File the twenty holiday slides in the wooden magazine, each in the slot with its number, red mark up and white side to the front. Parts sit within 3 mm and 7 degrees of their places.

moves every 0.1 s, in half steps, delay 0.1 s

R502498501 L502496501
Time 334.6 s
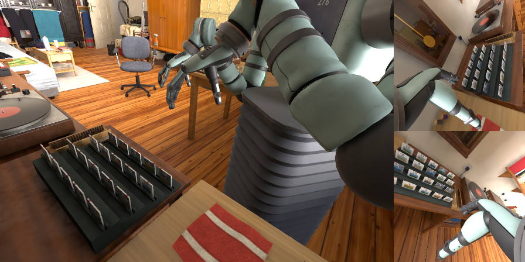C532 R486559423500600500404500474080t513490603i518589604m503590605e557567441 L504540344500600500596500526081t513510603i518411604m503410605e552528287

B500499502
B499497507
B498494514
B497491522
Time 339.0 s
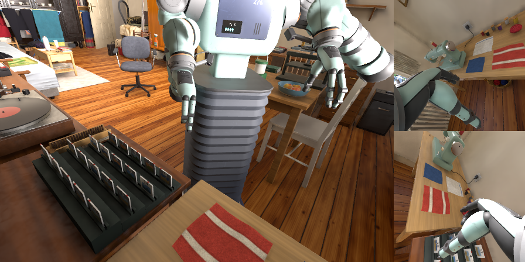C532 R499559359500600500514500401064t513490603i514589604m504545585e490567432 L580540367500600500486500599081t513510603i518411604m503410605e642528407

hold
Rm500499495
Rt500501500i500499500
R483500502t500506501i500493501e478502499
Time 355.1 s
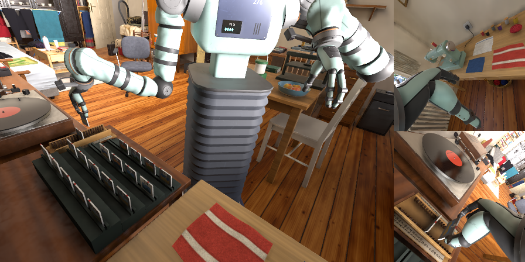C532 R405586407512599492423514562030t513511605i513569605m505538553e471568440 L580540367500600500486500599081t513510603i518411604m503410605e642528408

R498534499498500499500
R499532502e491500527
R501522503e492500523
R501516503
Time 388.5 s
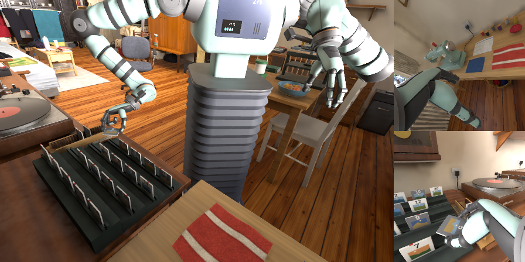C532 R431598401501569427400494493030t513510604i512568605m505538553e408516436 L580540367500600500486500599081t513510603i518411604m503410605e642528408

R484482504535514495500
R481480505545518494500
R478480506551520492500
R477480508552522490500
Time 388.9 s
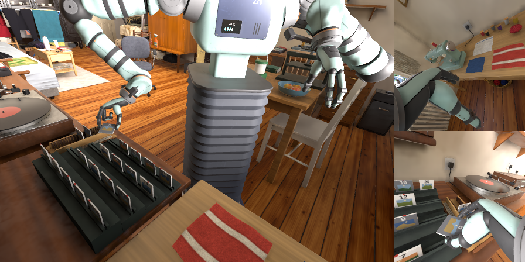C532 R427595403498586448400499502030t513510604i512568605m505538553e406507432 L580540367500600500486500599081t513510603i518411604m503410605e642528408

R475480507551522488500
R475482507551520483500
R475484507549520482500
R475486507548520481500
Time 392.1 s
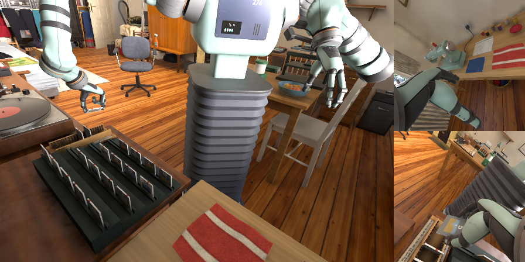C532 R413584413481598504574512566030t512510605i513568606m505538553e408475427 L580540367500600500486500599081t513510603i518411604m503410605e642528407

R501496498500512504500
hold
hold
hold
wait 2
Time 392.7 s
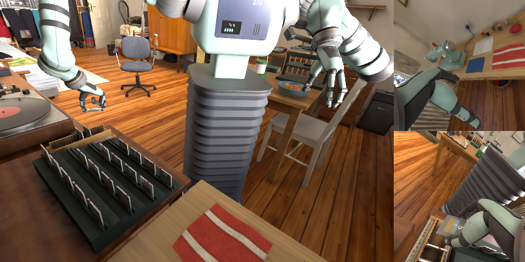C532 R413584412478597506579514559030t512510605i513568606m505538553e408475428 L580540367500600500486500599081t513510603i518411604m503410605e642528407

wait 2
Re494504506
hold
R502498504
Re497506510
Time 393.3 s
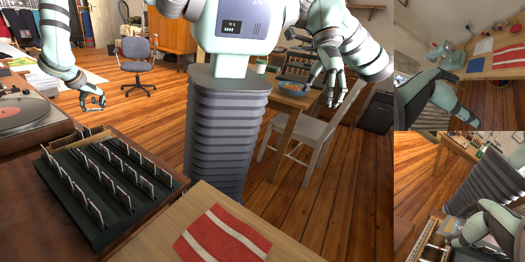C532 R413584412478597506579514560030t512510605i513568606m505538553e408475428 L580540367500600500486500599081t513510603i518411604m503410605e642528408

Rt502509499i500492499
hold
Re498506508
hold
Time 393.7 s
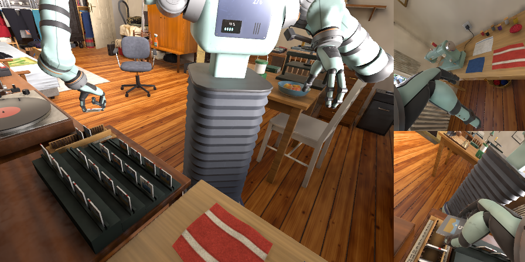C532 R413584412478597506579514560030t513510604i513568605m505538553e407476430 L580540367500600500486500599081t513510603i518411604m503410605e642528408

Re498508508
R502496501498500499500e496510514
Re495512516
Re494514518
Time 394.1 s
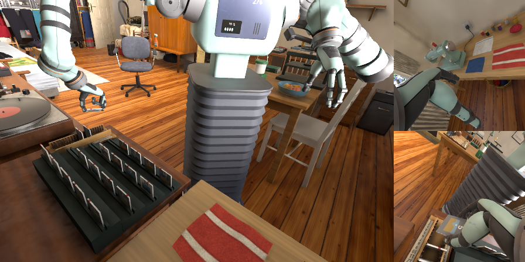C532 R413584412478597506579514560030t514510604i513568605m505538553e407477432 L580540367500600500486500599081t513510603i518411604m503410605e642528408

Re492520526
Rt499509499i501491499e491528536
R503498502e489542547
R502498501e490554557
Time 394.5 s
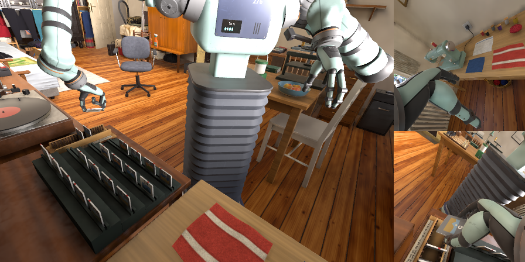C532 R413584412479598506579514560030t514510604i513568605m505538553e405481438 L580540367500600500486500599081t513510603i518411604m503410605e642528408

Re494544543
hold
hold
hold
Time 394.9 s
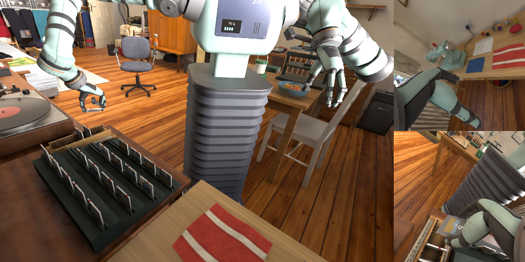C532 R413584412479598505579514559030t513510604i513568605m505538553e404489446 L579540367500600500486500599081t513510603i518411604m503410605e642528408

hold
Re499510509
Re500540532 Le503494495
Re504570553
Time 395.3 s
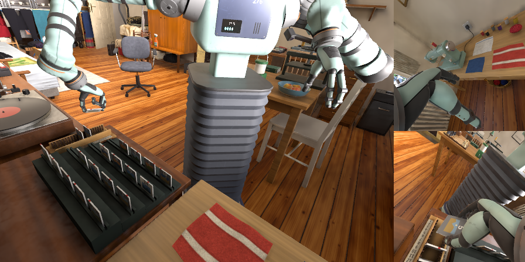C532 R413584412479598505579514560030t513510604i513568605m505538553e404493449 L580540367500600500486500599081t513510603i518411604m503410605e642528408

Re510584554
Re518586549
Re524586539
Re530588529
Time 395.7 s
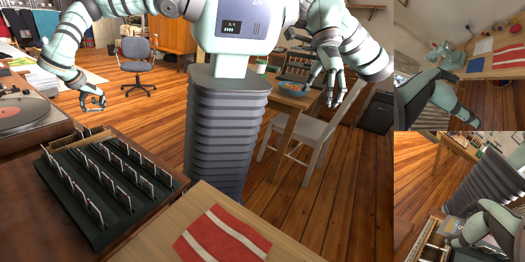C532 R413584412479598505579514559030t513510604i513568605m505538553e407512460 L580540367500600500486500599081t513510603i518411604m503410605e642528408

Re534584522
Re536578514
Re529558505
hold
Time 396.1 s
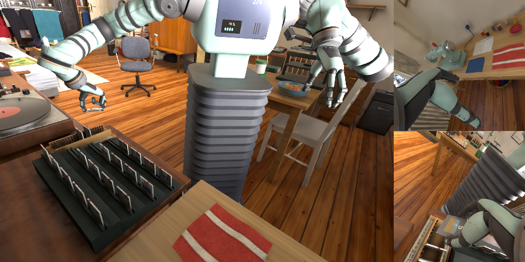C532 R413584412479598505579514559030t513510604i513568605m505538553e415528464 L580540367500600500486500599081t513510603i518411604m503410605e642528408

hold
hold
R501494503503518499500
R499494502502538497500e494486503
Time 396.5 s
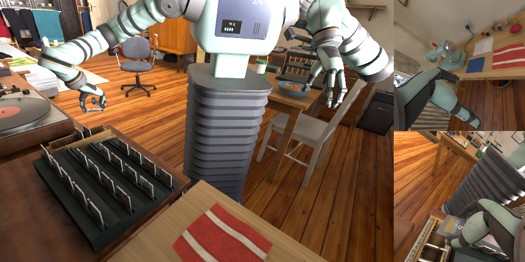C532 R413584412479598505579514559030t513510604i513568605m505538553e415529464 L580540367500600500486500599081t513510603i518411604m503410605e642528408

R498496499500560496500
R498496499501576494500
R496496500501584494500e516514528
R495496501500586493500
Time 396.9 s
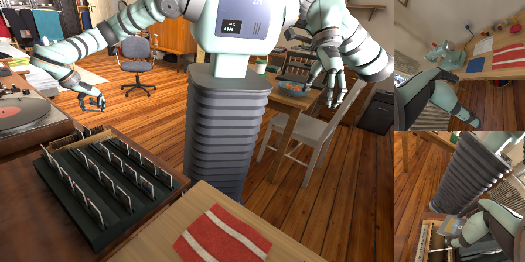C532 R413584412487598515597510521030t513510604i513568605m505538553e415527466 L580540367500600500486500599081t513510603i518411604m503410605e642528408

R496496502497584494500
R496498502496584495500e538528550
R497498501495586497500
R499498502494586499500
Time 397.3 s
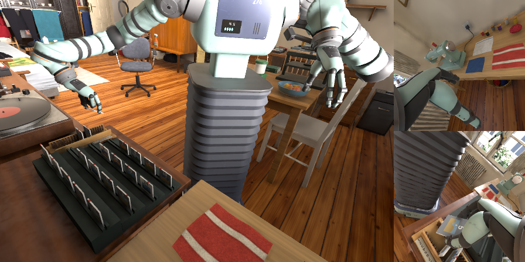C532 R412584412503598517590505456030t513510604i513568605m505538553e421532476 L580540367500600500486500599081t513510603i518411604m503410605e642528408

R498500503493584500500e564534553
R498500503495584501500
R498500503495584504500e577536542
R499500502496584507500
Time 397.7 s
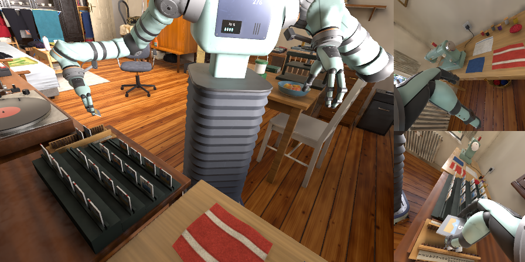C532 R411584412512599508544502410030t513510604i513568605m505538553e434539488 L580540367500600500486500599081t513510603i518411604m503410605e642528408

R502500501498584511500e586538524
R502500501502584513500
R500502500506584513500e571532501
R501504498510584515500e545520498
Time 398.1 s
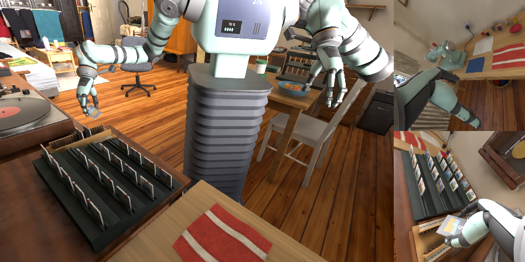C532 R411585412508600501480502402030t513510604i513568605m505538553e453547493 L580540367500600500486500599081t513510603i518411604m503410605e642528408

R502504497514584515500e535530476
R499502497519584515500
R496502495526586515500
R497506494532588512500
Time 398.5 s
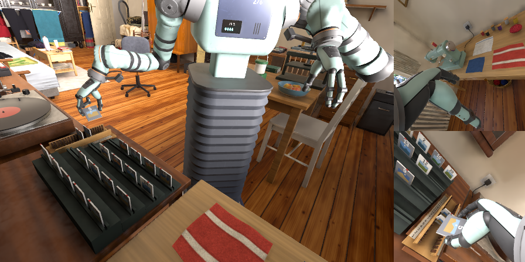C532 R410586412499600508424505435030t513510604i513568605m505538553e463555487 L580540367500600500486500599081t513510603i518411604m503410605e642528408

R495506493541586505500
R495506493547586499500
R494508494552584493500
R491506495555580485500
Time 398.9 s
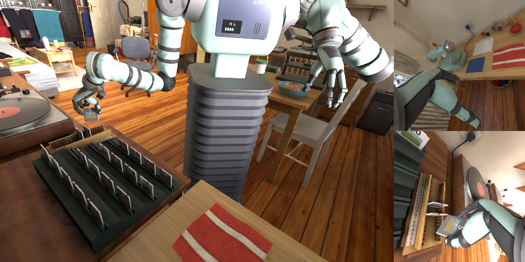C532 R409588411513592536401511507030t513510604i513568605m505538553e473569442 L580540367500600500486500599081t513510603i518411604m503410605e642528408

R493504496549568480500
R495504497540554479500
R497502498529536482500e479464407
R498498499517520487500
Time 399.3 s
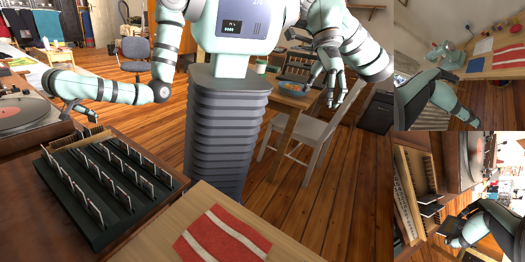C532 R409590411544575549416513553030t513510604i513568605m505538553e471564418 L580540367500600500486500599081t513510603i518411604m503410605e642528408

R500496500508510493500
hold
hold
hold
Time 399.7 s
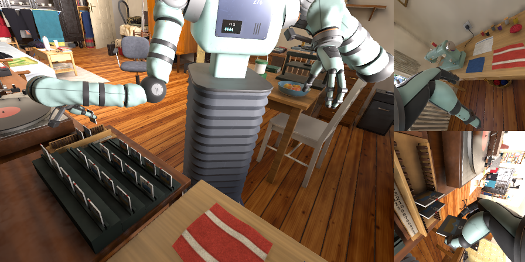C532 R409590411553568550423513563030t513510604i513568605m505538553e468560410 L580540367500600500486500599081t513510603i518411604m503410605e642528408

hold
R499516502497498501500e503500502
R500534504495498501500e504504505
R500534504
R501524503
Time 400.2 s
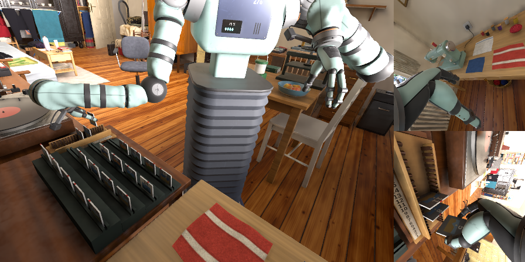C532 R409594411552569550423514562030t513510604i513568605m505538553e469560411 L580540367500600500486500599081t513510603i518411604m503410605e642528408

R499514502
R498508503
R498504503
R498504503
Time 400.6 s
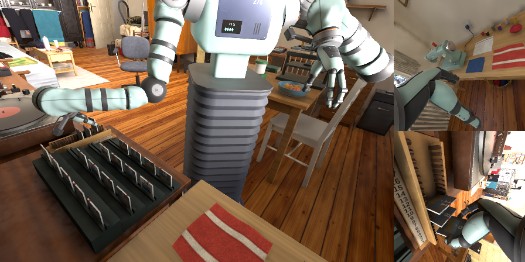C532 R408598411552569549423514562030t513510604i513568605m505538553e468561412 L580540367500600500486500599081t513510603i518411604m503410605e642528408

R498502503501500503500
R501502503503500506500
R502504501507500511500
R504506500511500513500
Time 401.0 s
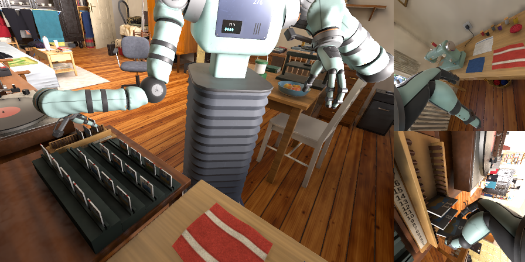C532 R408600411551570550422512562031t512509604i513567605m505538553e468561413 L580540367500600500486500599081t513510603i518411604m503410605e642528408

R504510500509500512500
R505514499507500508500
R504514500500500507500
R502514501498500508500
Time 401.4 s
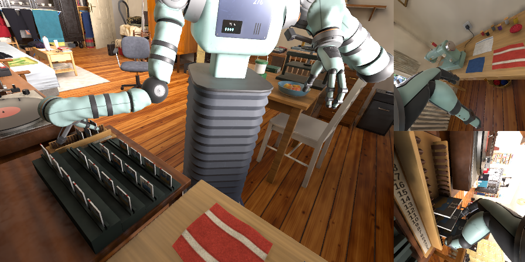C532 R409602411545570555422501562031t512509604i513567605m505538553e469562413 L580540367500600500486500599081t513510603i518411604m503410605e642528408

R502508501497500505500
hold
hold
hold
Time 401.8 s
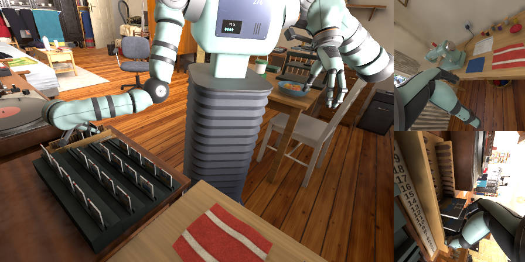C532 R409605411542573554422499562031t512509604i513567605m505538553e470562414 L580540367500600500486500599081t513510603i518411604m503410605e642528408

hold
Rt501505500i500496500
Rt500499500i500499500
Ri500501500
Rt500498500i500502500
Rt500498500i500502500
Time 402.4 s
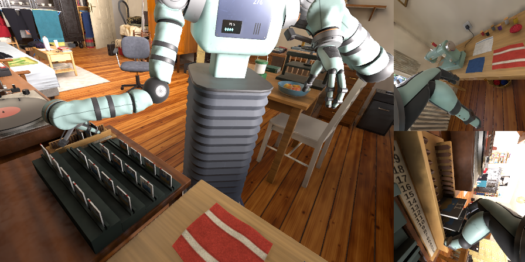C532 R409605411542573554422499562033t512507604i513568605m505538553e470562414 L580540367500600500486500599081t513510603i518411604m503410605e642528408

Rt500497500i500503500
Rt500496500i500506500m500499503
Rt500497500i500505500m500500505
Rm500500505
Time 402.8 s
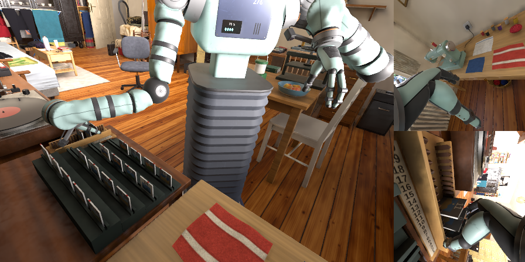C532 R409605411542573554422499562038t512504604i513573605m505537554e470562414 L580540367500600500486500599081t513510603i518411604m503410605e642528408

Rm500500505
R500494500t501500500m500499504
R498490499m500499504
R496482495
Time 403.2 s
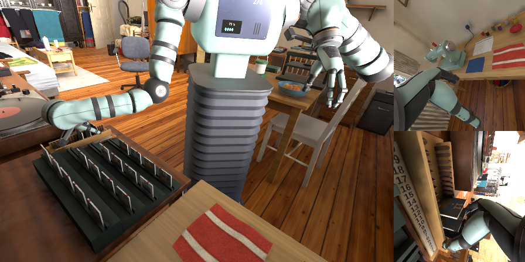C532 R409604411542573554422499562040t513503604i513575605m505537560e470562414 L580540367500600500486500599081t513510603i518411604m503410605e642528408

R493474492
R491468488
R489464487
R492466486492488507500
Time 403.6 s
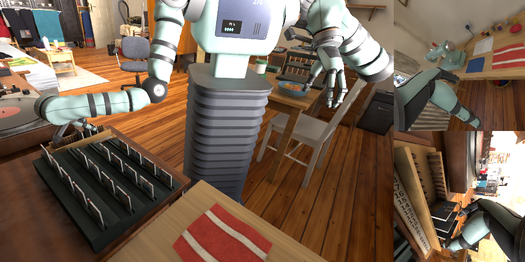C532 R407598408542573554422499562039t513503604i513575605m505537562e469560411 L580540367500600500486500599081t513510603i518411604m503410605e642528408

R498472483474468517500
R502474476466450520500e532534581
R504474470466434515500
R504476465472424509500
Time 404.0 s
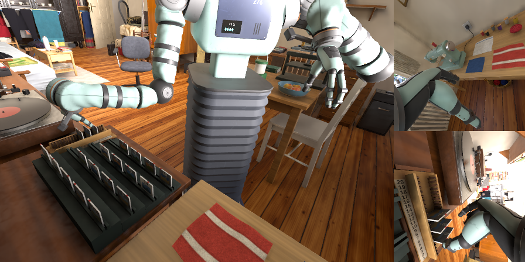C532 R406593403518586547407499537039t513503604i513575605m505537562e473565420 L580540367500600500486500599081t513510603i518411604m503410605e642528408

R500478463477422503500
R499480462479420497500e468506595
R497482461480420495500e450498596
R496482463482422494500e418482603
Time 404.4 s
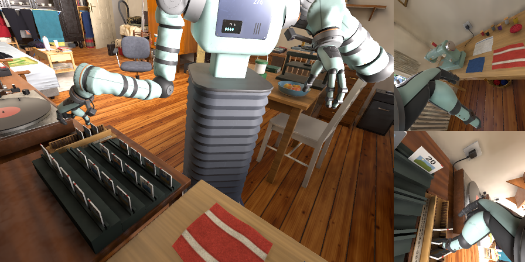C532 R405589393492594534402499478039t513503604i513575605m505537562e471568441 L580540367500600500486500599081t513510603i518411604m503410605e642528408

R497484466483422493500e398466601
R496488467487420490500e403454585
R494488466488420489500
R493488464491422488500
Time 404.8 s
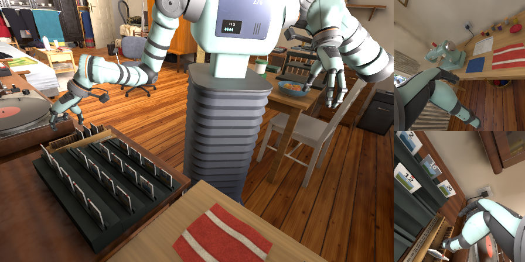C532 R404586383482597513438499421039t513503604i513575605m505537562e447559464 L580540367500600500486500599081t513510603i518411604m503410605e642528408

R493490464494422487500
R491492463495422485500
R490494462496422486500e421438489
R490494462498422487500e434448467
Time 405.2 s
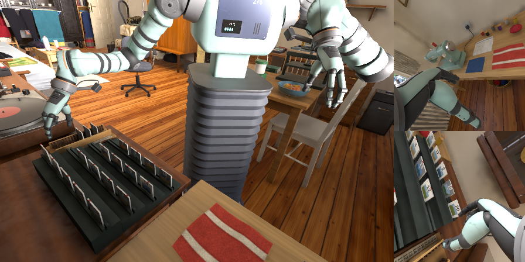C532 R403585374487599502493501400039t513503604i513575605m505537562e429546467 L580540367500600500486500599081t513510603i518411604m503410605e642528408

R490494462500422488500e443458447
R491494460500422488500e455468426
R492496461502424489500e467474409
R493496464502432492500e476476405
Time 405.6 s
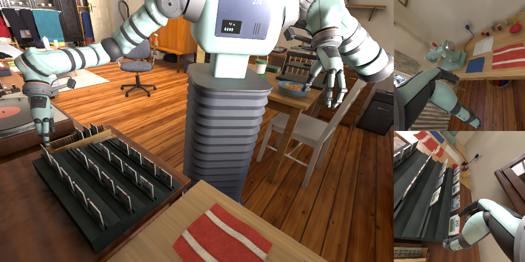C532 R402586366495600498544500410039t513503604i513575605m505537562e420540456 L580540367500600500486500599081t513510603i518411604m503410605e642528408

R495498472503444495500e485480413
R498496480504458498500e494486430
R500496488503472499500e498490451
R502498497500486500500
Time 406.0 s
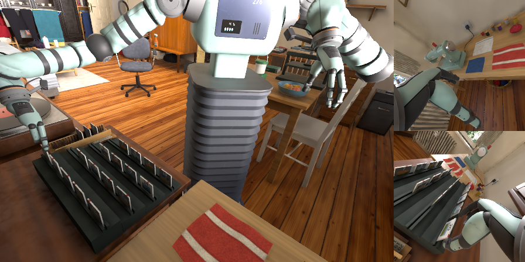C532 R401586360500600499575500434039t513503604i513575605m505537562e417535438 L580540367500600500486500599081t513510603i518411604m503410605e642528408

R500496500500496500500
hold
hold
hold
hold
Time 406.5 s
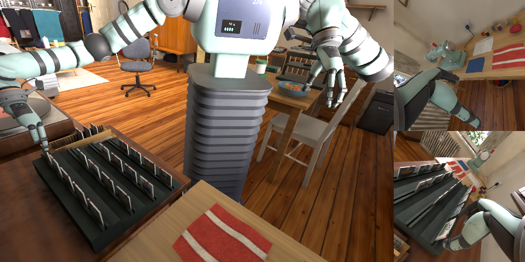C532 R400586360500600500578500437039t513503604i513575605m505537562e417535434 L580540367500600500486500599081t513510603i518411604m503410605e642528408

R505508503t500505500i500495500
R506518501
R504518500t500505500i500495500
R503512502t500504500i500495500
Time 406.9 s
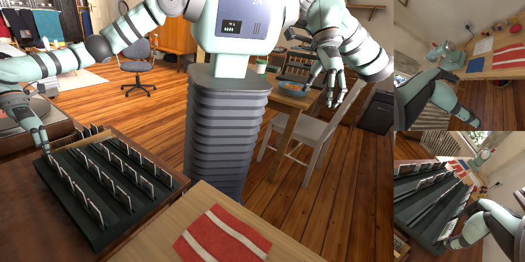C532 R401589360500600500578500437034t513507604i513571605m505537562e418536434 L580540367500600500486500599081t513510603i518411604m503410605e642528408

R502504504502500501500t500504500i500495500
R501498503t500499500i500499500
Rt500504500i500496500
Rt500508500i501492500m500500497
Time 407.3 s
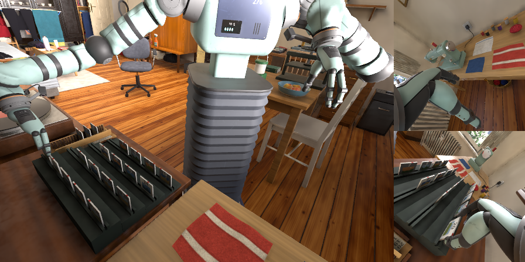C532 R401591360500600501578500437032t513508604i513569605m505537562e418536433 L580540367500600500486500599081t513510603i518411604m503410605e642528408

hold
Rt500509499i501491499
R502490501m500500497
R502480501
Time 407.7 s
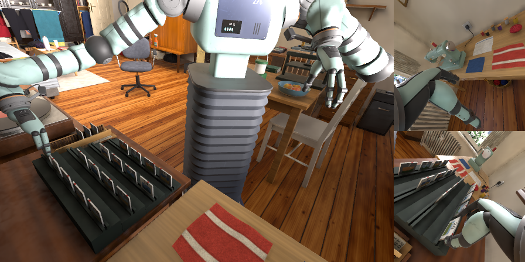C532 R401590360500600500578500437030t513509604i513567605m505537559e418536433 L580540367500600500486500599081t513510603i518411604m503410605e642528408

R502468504m500500497
R500464507
R491472527502500504500t501509500m500500497
R480486551505500507500
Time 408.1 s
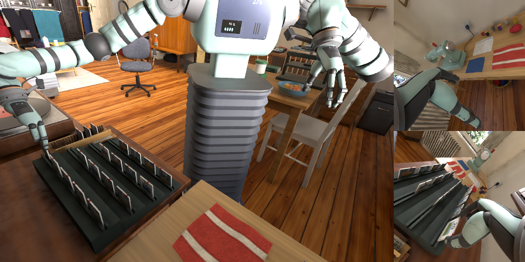C532 R401585361499600501578501437030t513509604i513567605m505537556e417534435 L580540367500600500486500599081t513510603i518411604m503410605e642528408

R471496571508500509500
R468500581509500512500m500501498
R470504573509500512500
R475506559508500509500
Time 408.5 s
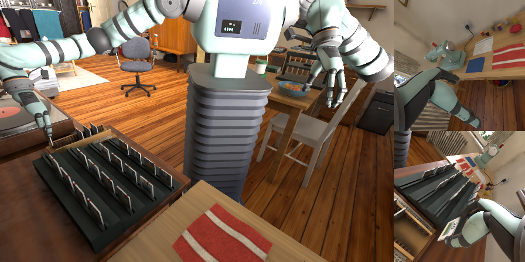C532 R393585378490599507577512437030t513509605i513567605m505537553e414530449 L580540367500600500486500599081t513510603i518411604m503410605e642528408

R483502541
R493500524503500502500
R498498511
hold
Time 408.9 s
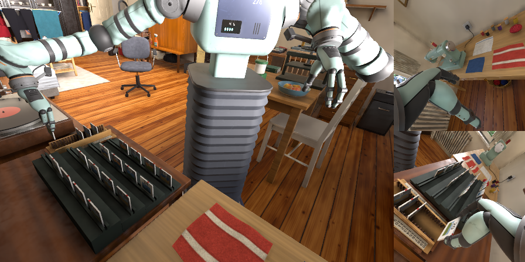C532 R390586384488599510576516438031t513509605i513567605m505538553e413529453 L580540367500600500486500599081t513510603i518411604m503410605e642528408

hold
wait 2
R502516501
R502534501499500502500
R502534501
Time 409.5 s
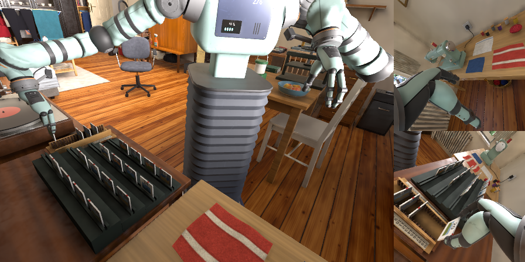C532 R390589384487599510576516438031t513509605i513567605m505538553e414530452 L580540367500600500486500599081t513510603i518411604m503410605e642528408

R503524502
R503514502
R504508500
R504504500
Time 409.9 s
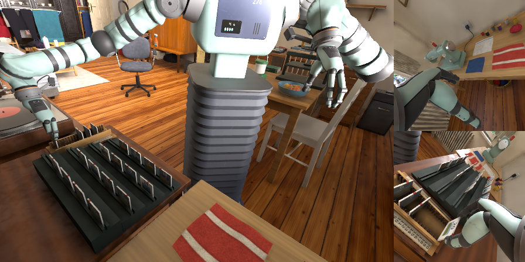C532 R390594384487599510576516438031t513509605i513567605m505538553e416534451 L580540367500600500486500599081t513510603i518411604m503410605e642528408

R503502499
R502502501498500499500
R501502503496500495500
R498502503492500491500
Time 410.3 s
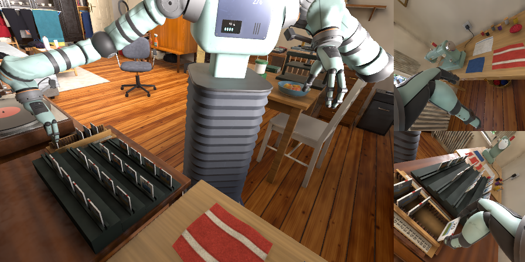C532 R390596384489599509577514437031t513509605i513567605m505538553e416535450 L580540367500600500486500599081t513510603i518411604m503410605e642528408

R497502505489500487500
R496506507491500488500
R496512507493500492500
R497516505494500494500
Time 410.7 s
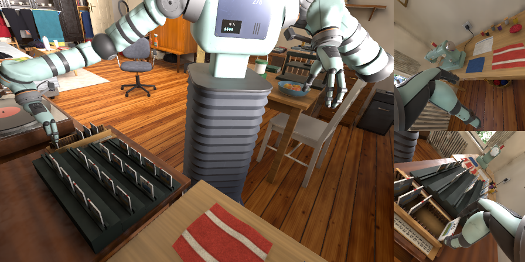C532 R389598384497600503577504437031t513509605i513567605m505538553e417536449 L580540367500600500486500599081t513510603i518411604m503410605e642528408

R498516503
R501508503
hold
hold
